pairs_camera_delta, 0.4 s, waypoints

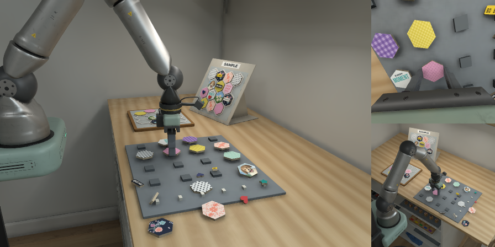R -45 78 952, 0 95 32, 10 32 -94, 51. Camera 1230, 0 -95 -32

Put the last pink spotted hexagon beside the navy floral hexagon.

position x=+0 y=-4 z=-1 grip=-9
